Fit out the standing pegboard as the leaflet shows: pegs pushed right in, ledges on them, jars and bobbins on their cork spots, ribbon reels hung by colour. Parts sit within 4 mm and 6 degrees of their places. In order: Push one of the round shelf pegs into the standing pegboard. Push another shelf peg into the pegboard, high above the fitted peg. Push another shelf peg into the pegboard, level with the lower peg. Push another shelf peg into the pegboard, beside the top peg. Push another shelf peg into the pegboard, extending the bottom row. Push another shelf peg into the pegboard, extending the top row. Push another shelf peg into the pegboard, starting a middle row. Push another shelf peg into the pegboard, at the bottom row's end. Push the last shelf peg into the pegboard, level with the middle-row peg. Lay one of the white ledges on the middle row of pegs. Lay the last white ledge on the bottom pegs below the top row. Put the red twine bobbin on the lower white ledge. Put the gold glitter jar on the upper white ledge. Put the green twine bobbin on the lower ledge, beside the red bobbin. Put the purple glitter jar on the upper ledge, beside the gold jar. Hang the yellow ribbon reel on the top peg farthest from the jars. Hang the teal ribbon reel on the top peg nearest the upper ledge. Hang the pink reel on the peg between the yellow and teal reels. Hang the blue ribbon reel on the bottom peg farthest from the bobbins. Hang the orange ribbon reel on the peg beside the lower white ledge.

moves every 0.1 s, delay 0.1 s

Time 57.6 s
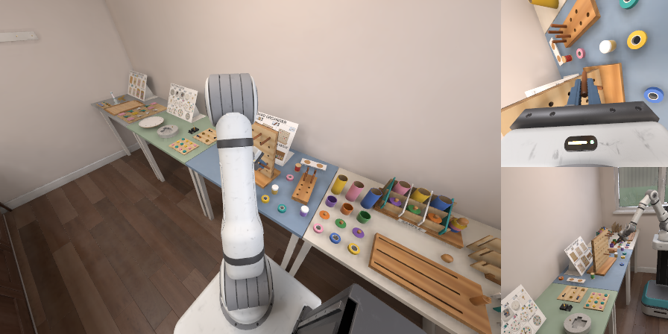C542 R509645417562567540445574462011e480534338 E449542

R442510523518495487500
R445514528519495487500
R451519535520495487500
R458523541521495488500
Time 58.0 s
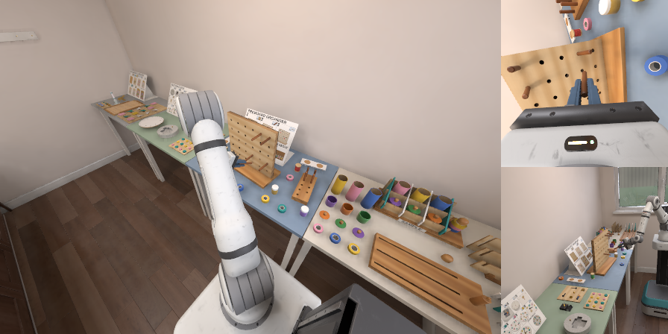C542 R484650428570540559464591481011e461551350 E449542

R470526546522495490500
R483526548522495491500
R499521543518496493500
R510515535512498496500
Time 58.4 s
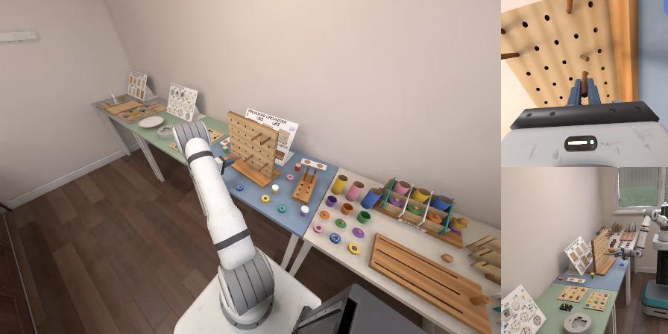C542 R472661447570508571479597509011e453578365 E449542

R513507523506499498500
R510502513
R506500505500500500500
hold
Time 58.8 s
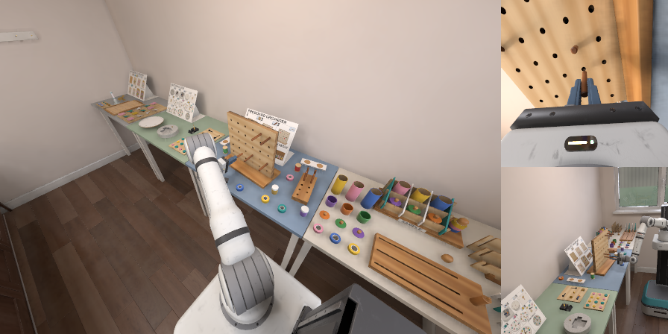C542 R476664456569500572482597517011e455585369 E449542

hold
R501499500
hold
hold
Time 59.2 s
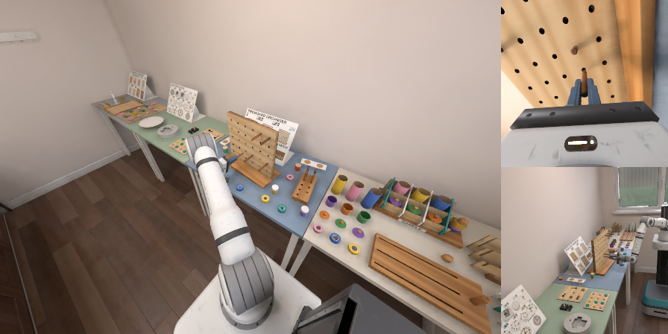C542 R476664456569500572481597517011e455585369 E449542

hold
R502499502
R504499504501500500500
R506499505
R507499507
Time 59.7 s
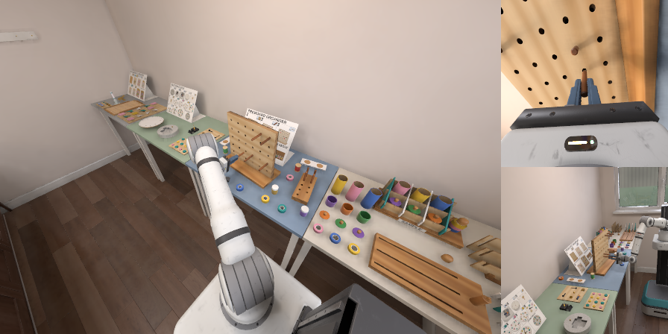C542 R478664457569500572482597518011e456585369 E449542

R507499507
R507499507
R507500508
R508500509
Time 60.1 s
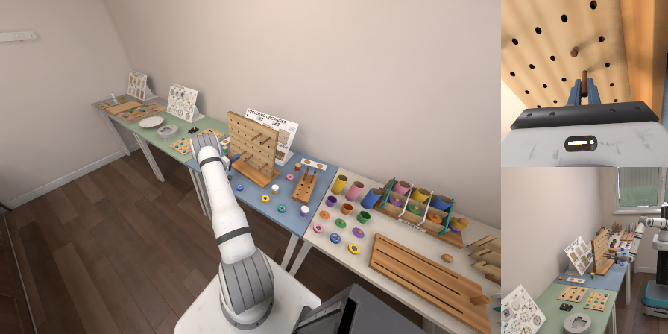C542 R481664461569500572481597518011e459586370 E449542

R509500509
R509500508501500499500
R506500506501500498500
R504500504502500498500
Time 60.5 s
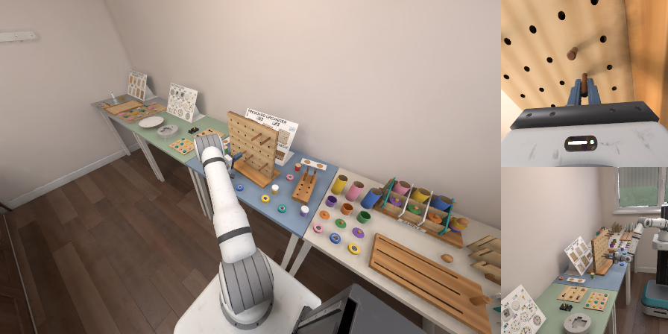C542 R484664464569498572483597519011e461588372 E449542

R502500502502500498500
hold
R501499501501500499500
hold
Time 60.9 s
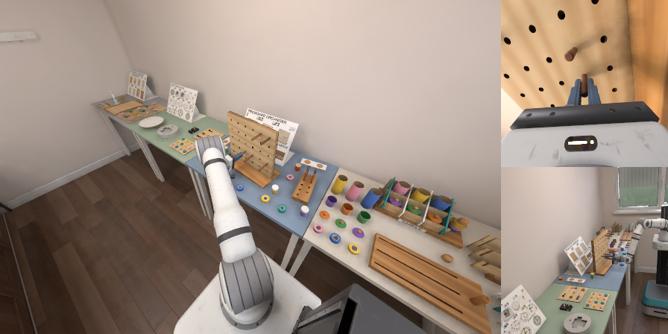C542 R484664464569496572485597520011e461590373 E449542

hold
R502499501501500500517
hold
hold
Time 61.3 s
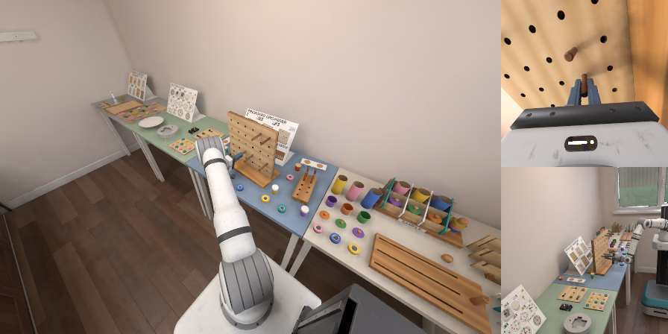C542 R485664465569495572485597521024e461590373 E449542

R500500500
R498500499
R496500496
R493500491
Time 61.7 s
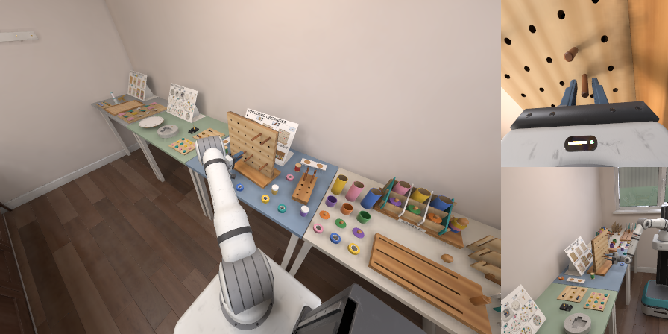C542 R484664464569495572485597521028e461590372 E449542

R486499485
R481499478499500500504
R482500469496501502500
R488501461492502504500
